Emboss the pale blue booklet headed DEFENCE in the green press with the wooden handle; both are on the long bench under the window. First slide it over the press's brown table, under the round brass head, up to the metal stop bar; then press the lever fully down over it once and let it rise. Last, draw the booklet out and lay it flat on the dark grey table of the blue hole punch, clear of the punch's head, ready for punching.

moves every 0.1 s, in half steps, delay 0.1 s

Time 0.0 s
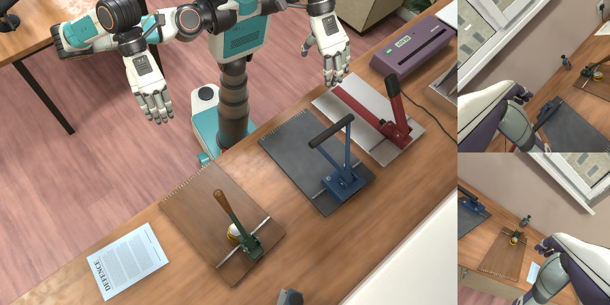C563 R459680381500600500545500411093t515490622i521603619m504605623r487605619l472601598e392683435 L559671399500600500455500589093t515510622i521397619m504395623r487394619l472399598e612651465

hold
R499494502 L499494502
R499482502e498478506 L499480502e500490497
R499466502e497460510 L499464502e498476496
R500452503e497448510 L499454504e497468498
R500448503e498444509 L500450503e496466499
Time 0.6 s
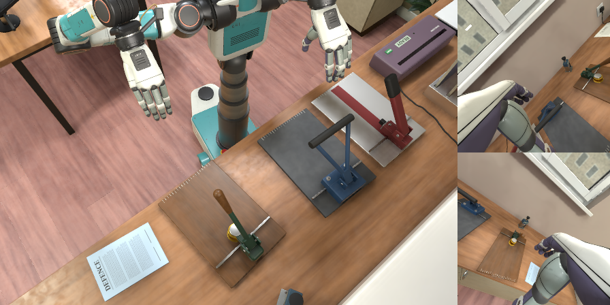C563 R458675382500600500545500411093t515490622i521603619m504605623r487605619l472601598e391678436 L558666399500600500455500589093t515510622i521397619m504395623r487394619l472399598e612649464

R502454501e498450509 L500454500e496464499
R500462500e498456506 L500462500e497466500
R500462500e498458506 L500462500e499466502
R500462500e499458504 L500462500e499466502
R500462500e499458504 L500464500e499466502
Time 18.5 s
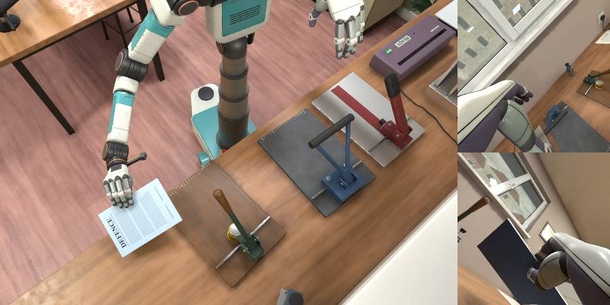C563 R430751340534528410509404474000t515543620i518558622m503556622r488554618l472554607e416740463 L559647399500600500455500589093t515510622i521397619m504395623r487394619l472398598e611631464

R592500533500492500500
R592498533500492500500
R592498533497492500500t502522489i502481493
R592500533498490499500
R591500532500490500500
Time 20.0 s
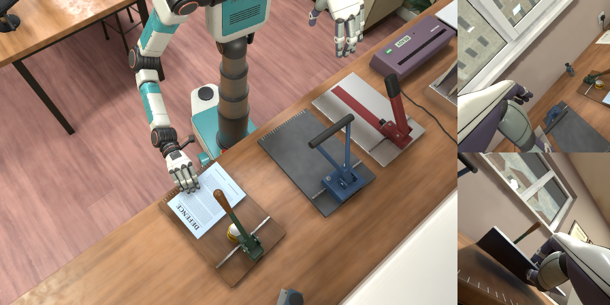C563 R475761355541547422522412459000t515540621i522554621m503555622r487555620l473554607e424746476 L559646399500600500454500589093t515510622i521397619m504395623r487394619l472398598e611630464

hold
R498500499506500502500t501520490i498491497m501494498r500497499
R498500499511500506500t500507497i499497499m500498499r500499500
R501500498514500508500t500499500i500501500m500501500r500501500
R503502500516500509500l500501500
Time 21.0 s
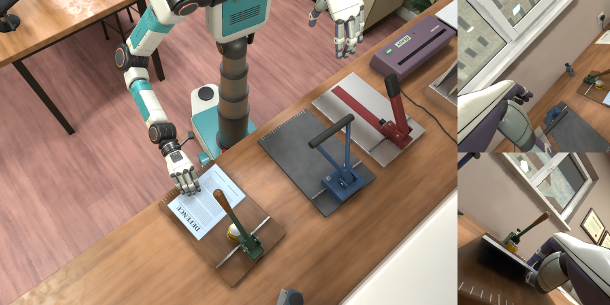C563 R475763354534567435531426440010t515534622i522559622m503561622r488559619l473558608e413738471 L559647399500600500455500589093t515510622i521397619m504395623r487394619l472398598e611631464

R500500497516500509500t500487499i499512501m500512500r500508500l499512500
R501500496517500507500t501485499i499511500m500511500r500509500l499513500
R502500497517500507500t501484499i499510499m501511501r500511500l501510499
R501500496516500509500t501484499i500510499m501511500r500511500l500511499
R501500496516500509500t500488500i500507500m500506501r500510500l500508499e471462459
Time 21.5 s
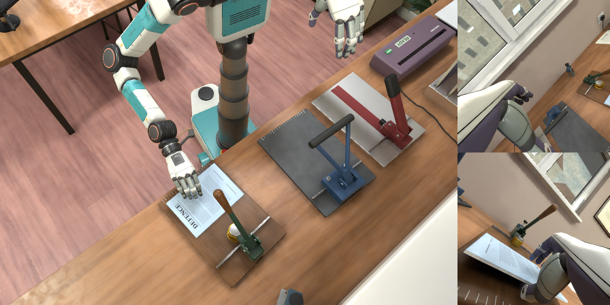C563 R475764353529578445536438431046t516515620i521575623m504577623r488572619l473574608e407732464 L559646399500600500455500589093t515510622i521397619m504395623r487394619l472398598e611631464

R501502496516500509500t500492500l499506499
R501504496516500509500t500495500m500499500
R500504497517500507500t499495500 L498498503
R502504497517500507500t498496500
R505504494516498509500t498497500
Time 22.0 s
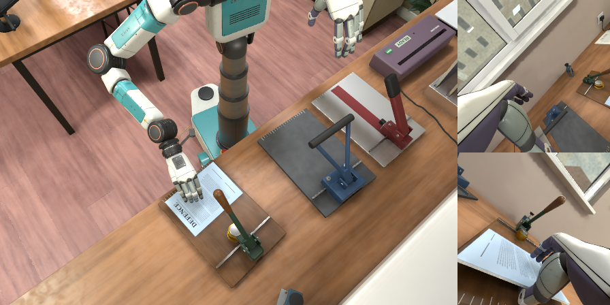C563 R475765353522588458540452422054t517511620i521580623m504580623r488580619l472582606e401722453 L558646399500600500455500589093t515510622i521397619m504395623r487394619l472398598e611631464

R504504495516498509500t499498500
R498502499512500507500t499499500
R493500502509500504500t499499500
R490500507508500503500
R487498510505500504500
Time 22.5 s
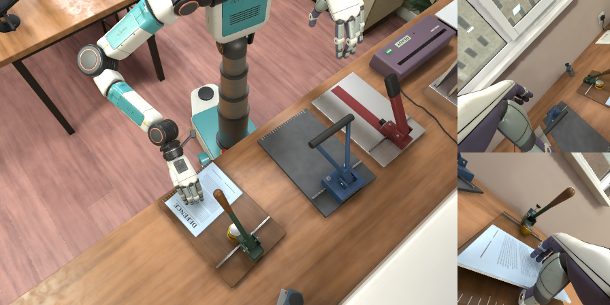C563 R474766353516594469544465417054t515511619i521580623m504580623r488580619l472582606e398713444 L559647399500600500455500589093t515510622i521397619m504395623r487394619l472398598e611631464

R485490514505500504500
R485482514t499499500
R485476514502500501500
R488476513t500502501 L502500501
R494484508t501506502
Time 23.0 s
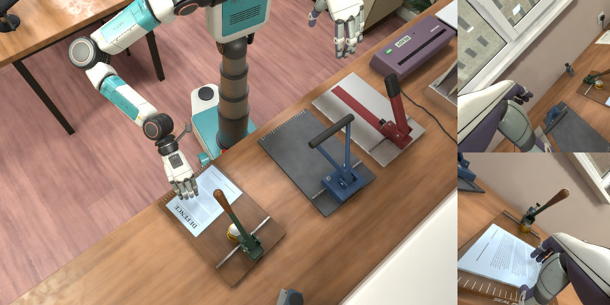C563 R470762356514595472544469416055t514510619i521580623m504580623r488580619l472582606e394706444 L558646399500600500455500589093t515510622i521397619m504395623r487394619l472398598e611630464

hold
L500498500
Rt500501501
hold
Rt515508501i500508499m500504501r500501500
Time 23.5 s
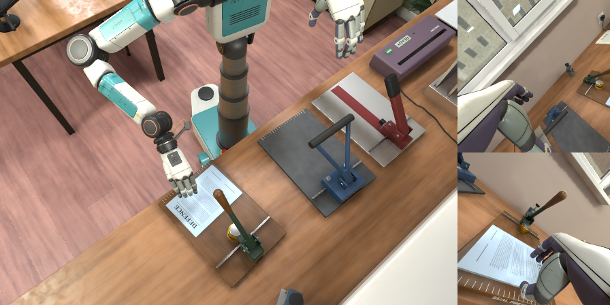C563 R470761357514595472544469416050t515515622i521580623m504580623r488580619l472582606e393704445 L559646399500600500455500589093t515510622i521397619m504395623r487394619l472398598e611631464

Rt540526495i502528494m500520501r499512500l499503499
Rt551548480i504545483m500541495r497534494l495515495
Rt536563463i505545475m500555480r496549483l491526487
Rt500565456i503528479m500543479r496544477l491529481
R499498502t487543469m500526481r498522485l493522481
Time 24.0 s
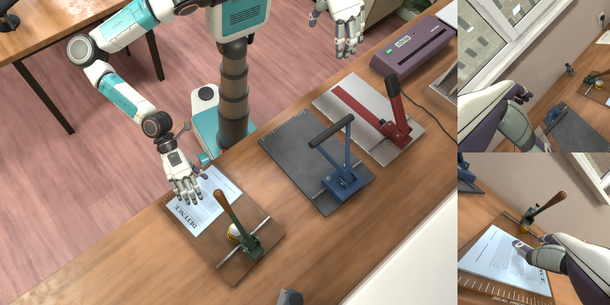C563 R470761357514595472544469416043t573573596i526630603m504632612r484623609l465603598e393704445 L559646399500600500455500589093t515510622i521397619m504395623r487394619l472398598e611630464

Rt486519486i501504495r499509492l497512487
R500500500t492505498i500503497m501505494r500505495 L500500500
R499502502i500503497r500504495 L500500497
R500510513501502498500i500503497
R503522527i501502497m500501499r500502497
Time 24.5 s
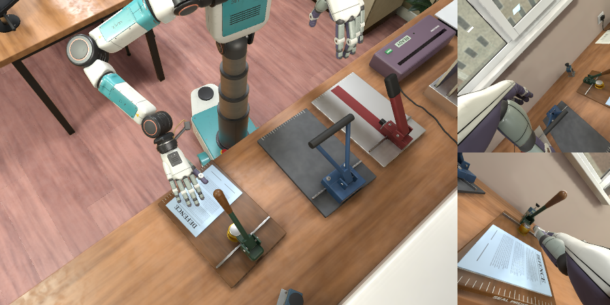C563 R470761357514595472544469416026t557603574i526639594m505649597r483641594l461620582e393705445 L559647399500600500455500589093t515510622i521397619m504395623r487394619l472398598e611631464

R505536544501504498500
R508548556502506497500
R510556554t499500500
R509556544500504497500
R505554526
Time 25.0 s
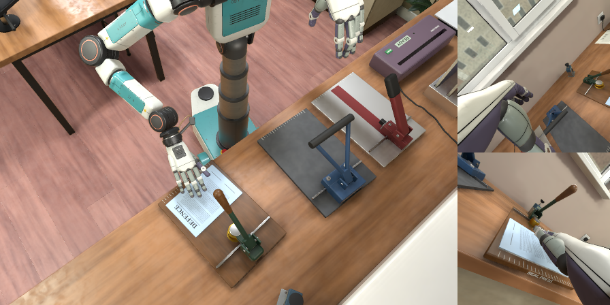C563 R472773370516595473540469414027t556604574i527641592m505650597r483642592l461620582e396716458 L559646399500600500455500589093t515510622i521397619m504395623r487394619l472398598e611631464

R500548510
R499536502
R501524498 L500500500
R504514495
R508512489m500498503
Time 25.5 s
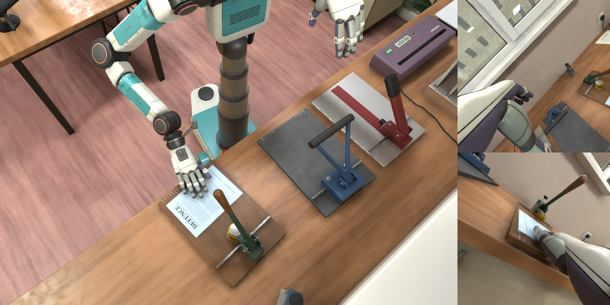C563 R473783372516594472539467414028t555604574i527641591m504652594r483643590l461620582e401725464 L559646399500600500455500589093t515510622i521397619m504395623r487394619l472398598e611630464

R518510479504500501500i499500500m500497504r499499500l500498502
R529510467l500498502
R539508457506502502500m500495506l499499500
R547508450506504502500i500499501r500498502l499500499
R548508448l499500500
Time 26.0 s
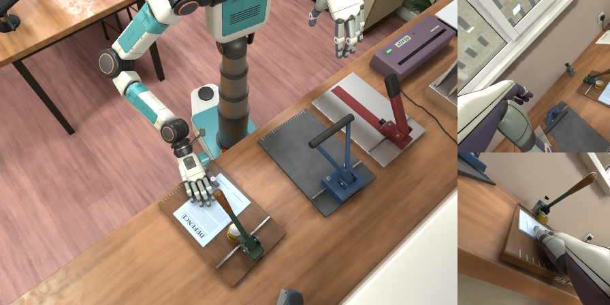C563 R480784363516594471538467414029t555604574i526642590m504652593r482644589l460620581e406730457 L559646399500600500455500589093t515510622i521397619m504395623r487394619l472398598e611631464

R544508453m501494507r501497503l500501499
R535508466506502502500i500496504m501494508r501496504
R526508475m501493508l500499501 L501500498
R524508481506502502500m501493508r500496504
R524508485507504500500i500497504m501493508r500496505e521506475 L501500498
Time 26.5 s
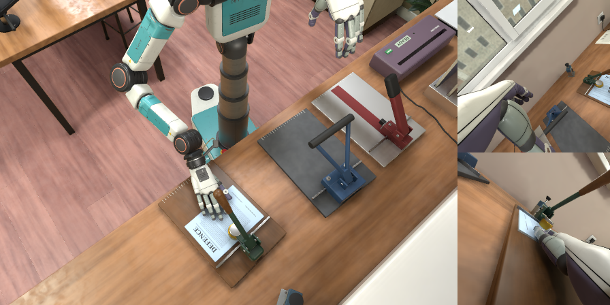C563 R490783352516594470536466413027t555604574i527641591m504651595r482642591l460620580e416736447 L559646399500600500455500589093t515510622i521397619m504395623r487394619l472398598e611631464

R521508488i501499501m501493508r501496505
R517508490506502502500i501499502r501496505
R511510496i501498502r502496505
Rr502497504 L498500499
Ri500497503m503494506r502497504
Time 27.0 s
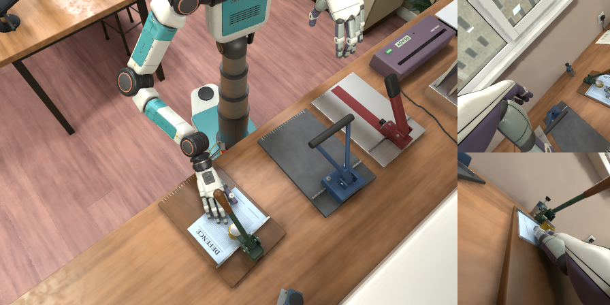C563 R494783350515594469533465412026t555604574i527639593m503649597r481640593l460620581e421739445 L559646399500600500455500589093t515510622i521397619m504395623r487394619l472398598e611631464

Ri500497503r502496505
R502510501m503495506r503497504
R502496501 L501500498
R503478502m503495505r503499502
R515462504506492502500i499500501m503496504
R527448507502484501500i500502499m502500500r499502498
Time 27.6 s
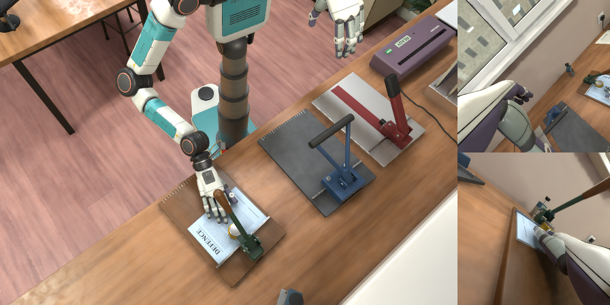C563 R495779350515594471534467412022t555604574i527636596m506645602r484639596l460620581e420737442 L559647399500600500455500589093t515510622i521397619m504395623r487394619l472398598e611631464

R540442513497474500500i500503497m499505495r498502497
R554438515494468501500i500503497m498505495r498502497
R559430514493466500500m498503496r499502497
R558420513494468498500m499501498
R544410508497476498500
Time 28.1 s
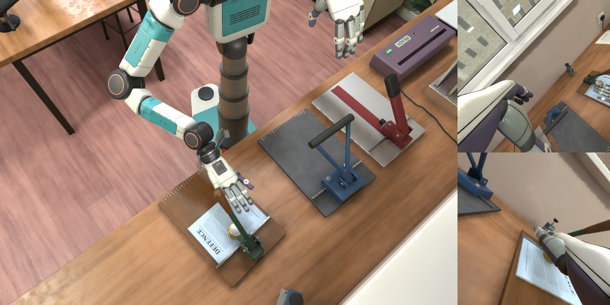C563 R509762353522593471556464426026t555604574i527640592m504649598r482642593l460620581e416727430 L559647399500600500455500589093t515510622i521397619m504395623r487394619l472398598e611630464

R529400501497486498500i500501499
R515394494498492499500i500500499
R504394488i500499500
R495398479i500499500
R487408468
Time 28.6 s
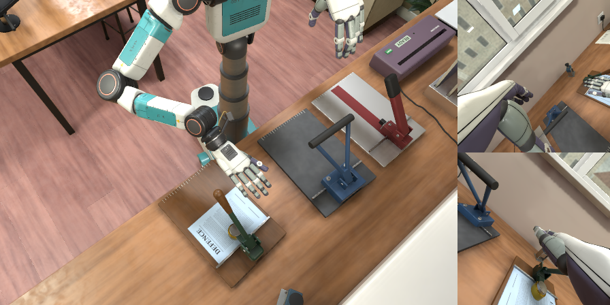C563 R514737352526593472563462432026t555604574i527640592m504649597r482642592l460620581e415717421 L559646399500600500455500589093t515510622i521397619m504395623r487394619l472398598e611630464

R470438443503500502500i500500501
R454474424506500505500i500501500
R449500420506500505500
R454516431505500504500
R467532458502502504500
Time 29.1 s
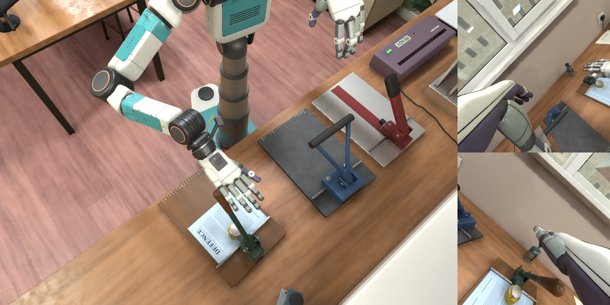C563 R505724336523594476564467431026t555604574i527640592m504649597r482642592l460620581e416707413 L559647399500600500455500589093t515510622i521397619m504395623r487394619l472398598e611631464

R477542483500502503500 L499498504
R484550501
R486550509 L500500497
R480548520
R474550528 L499498502
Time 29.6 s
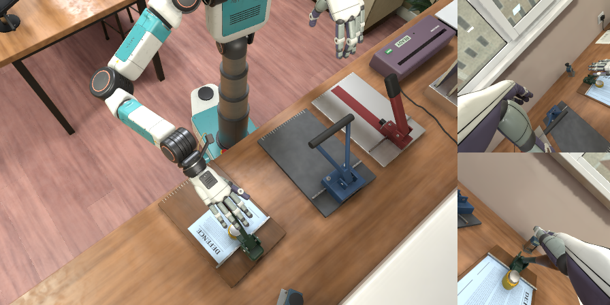C563 R499735331521595477565469430026t555604574i527641592m504649597r482642592l460620581e415709415 L559647399500600500455500589093t515510622i521397619m504395623r487394619l472398598e611631464

R472560531
R473562530
R475564527
R479566525
R481566523
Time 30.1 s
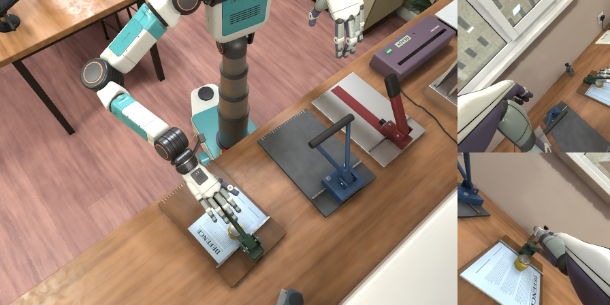C563 R492747339521595476565468431026t555604574i527641592m504649597r482642592l460620581e407707423 L559646399500600500455500589093t515510622i521397619m504395623r487394619l472398598e611631464

R481570523
R479578525
R478586523
R478590523
R481588523
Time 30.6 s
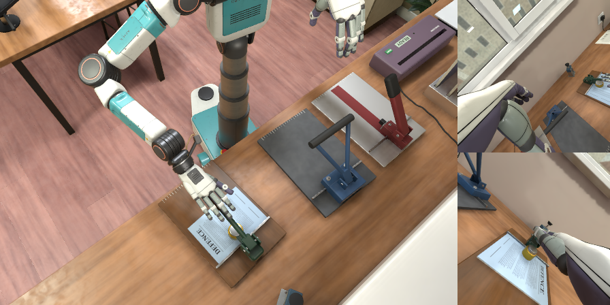C563 R489755342521595475565468431026t555604574i527641592m504649597r482642592l460620581e404707426 L559646400500600500455500589093t515510622i521397619m504395623r487394619l472398598e611630464

R483582520
Rm501498503
hold
hold
R499524502
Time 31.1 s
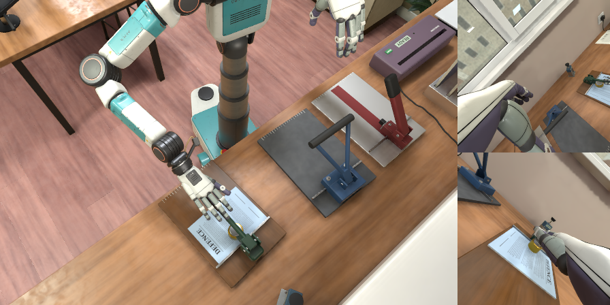C563 R487762344520595476565468431027t555604574i527641592m504650596r482642592l460620581e404709428 L559646399500600500454500589093t515510622i521397619m504395623r487394619l472398598e611631464

R505508496 L497500498
R511486488
R517462480
R525448473
R530442470
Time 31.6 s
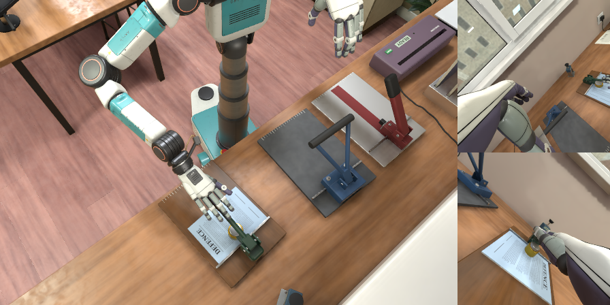C563 R489756342521595475565468431026t555604574i527640592m505649597r482642592l460620581e405709426 L558646399500600500455500589093t515510622i521397619m504395623r487394619l472398598e611631464

R531440468
R531438468
R531428471501500498500m500500499
R531418481498500496500
R542424514495500494500
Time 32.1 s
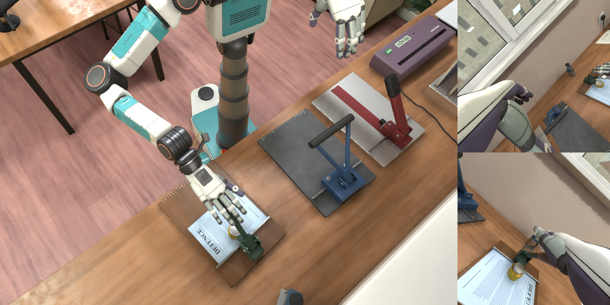C563 R497737334521595476565468431026t555604574i527640592m505649597r482642592l460620581e411707417 L559647399500600500454500589093t515510622i521397619m504395623r487394619l472398598e611631464

R556440546495500494500m500500501
R559466568495500494500
R557494574m500501500
R542536564497500498500
R526570546
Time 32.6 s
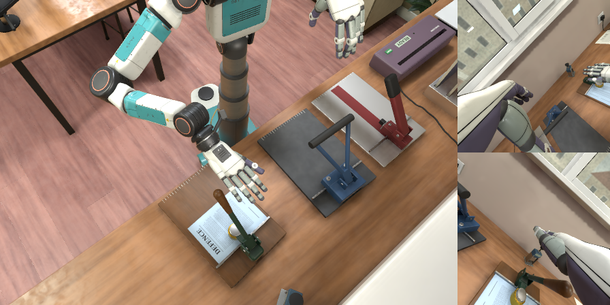C563 R512725347526592472563462432027t555604574i527641592m505650597r482642592l460620581e415713417 L559646399500600500455500589093t515510622i521397619m504395623r487394619l472398598e611630464

R512594531
R500600517
R490602510502502501500
R482600507504508501500
R464590501506518502500
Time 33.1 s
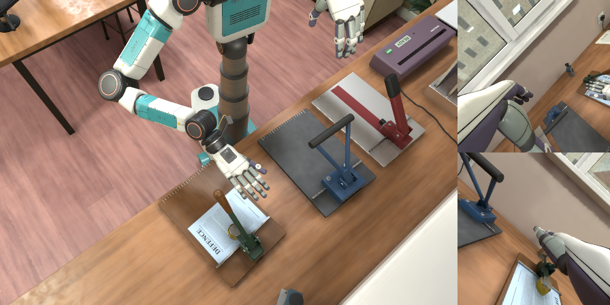C563 R514749354526592472562462432027t555604574i527641592m505650597r482642592l460620581e415722425 L559646399500600500455500589093t515510622i521397619m504395623r487394619l472398598e611631464

R445578497506526502500
R436566495507530500500
R439556492507530500500
R457556488506524502500 L500500500
R477558488503514502500 L500500497
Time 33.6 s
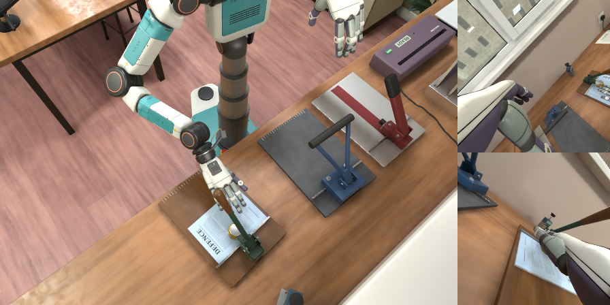C563 R500770353519594473545467417027t555604574i527641592m505650597r482642592l460620581e415731438 L559646399500600500454500589093t515510622i521397619m504395623r487394619l472398598e611630464

R492550491502506501500
R499542494
R502532497
R503522500 L502500501
R502516504i500501499m500498502 L502500501
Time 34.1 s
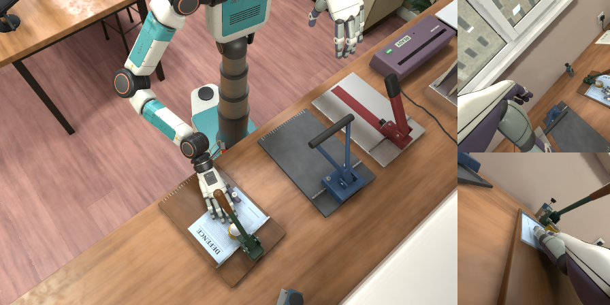C563 R497782350517595473539468414027t555604574i527641592m505651595r482643591l460620581e420736441 L558646399500600500455500589093t515510622i521397619m504395623r487394619l472398598e611630464

Rr500499500l501499501
Ri501500500l501499501
Rl501500501
R500508503r501498502l501499502
R494508508l500499501
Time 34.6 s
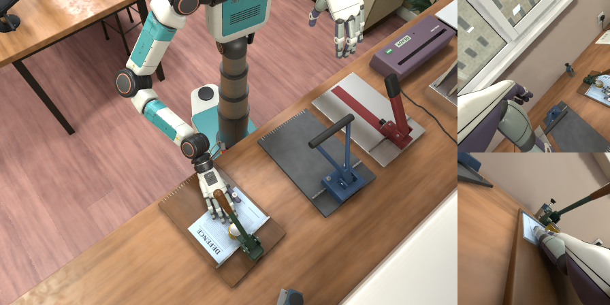C563 R497784350517594471539467414029t555604574i527642589m504653593r482644589l460620580e421737442 L559646399500600500455500589093t515510622i521397619m504395623r487394619l472398598e611631464

R488508516i501499501m500496505r501497503l500499501
R477508528r500496504
R464508538i500498502m499495506r500497504l500499502
R453508550i500496504r500497504e454474536
R447508558m499495506r500496505e448470544
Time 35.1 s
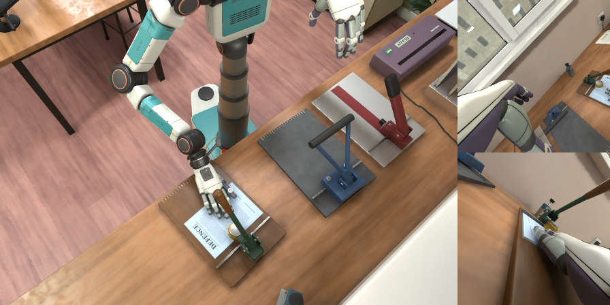C563 R491783356517594471539467414029t555604574i527642590m505652593r483644589l461621581e413734449 L559646399500600500455500589093t515510622i521397619m504395623r487394619l472398598e611630464

R442508562l500498502e449468552
R441510566506502502500i500498502m499495506l500498503e452464554
R441510566i499499502m499495507r500496505l500499501
R444510563m499495507l499500500
R448510556i499498503m499493508r499496505l499501499
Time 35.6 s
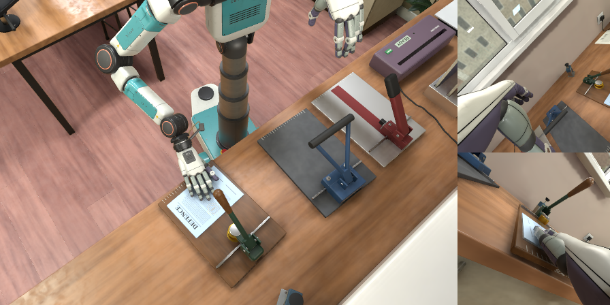C563 R475783373517594471539467414028t555604574i527641590m505652594r483643590l461620582e401725466 L559646399500600500455500589093t515510622i521397619m504395623r487394619l472398598e611630464

R454508548i499496505m499495507r500494507
R465504537i499495505r500494507
R479498525i499496505m499494507r500494507l500501499
R488488513i499496505r500494507 L498500499
R495476506i500498503m499495506
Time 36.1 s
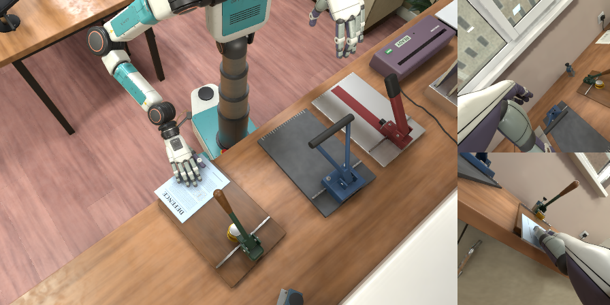C563 R467782382517594471539467414026t555604574i526639593m504650597r482641593l460621581e397720474 L559646399500600500455500589093t515510622i521397619m504395623r487394619l472398598e611630464

R499458502i501500500m499495505
R500442500i501503497m500501499r500502498
R502434501i500503496m501503496r500505495
R502434501m501505494r500505495
R500448500
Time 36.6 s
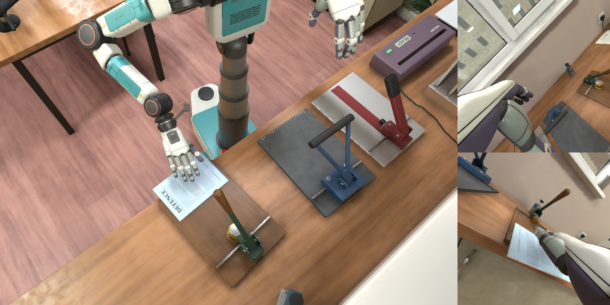C563 R466770382516595473539469413024t555604574i527639593m504647601r482639596l460621580e392711472 L559646399500600500455500589093t515510622i521397619m504395623r487394619l472398598e611630464

R500466500i500501499r500501498
R502482501
Ri500501499
hold
hold
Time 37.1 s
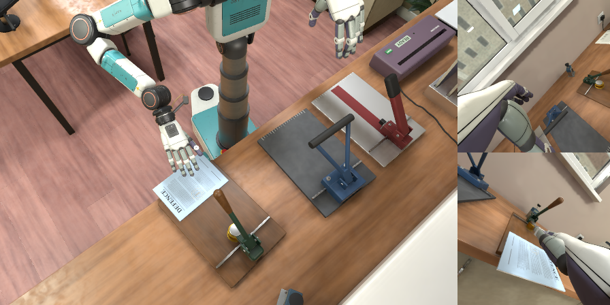C563 R466762383516595473539469413027t555604574i527641592m504650597r482642593l460621580e390707471 L559646399500600500455500589093t515510622i521397619m504395623r487394619l472398598e611630464

Rt503499501i500499502
Rt518482511i498491510m500494506r500498502
Rt521454529i496478520m500482516r502490511l502497504
Rt499427542i495469523m500468522r504478519l506491511
Rt458414538i497477515m499470517r504470522l509485515
